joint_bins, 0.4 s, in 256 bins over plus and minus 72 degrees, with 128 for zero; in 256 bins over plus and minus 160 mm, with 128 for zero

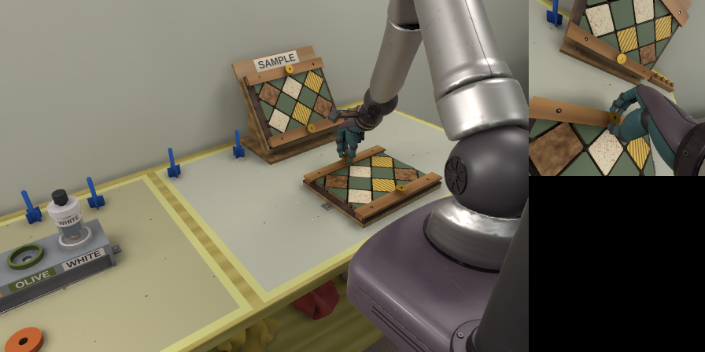R joints 28 50 -3 99 -53 -11 46, 560 -249 54, 1 1 -100, 94 -34 0, 19, tips 14 29 124, 25 63 126, 6 63 125, -10 43 56, -22 42 51. Torso joints 724. Base. Camera -134 464 610, 72 -45 -53, -55 -83 -4

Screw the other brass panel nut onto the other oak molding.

82 139 86 124 188 155 155 11 128 128 128 128 128 128 128 128 128 128 128 128 128 128 128 128 128 128 128
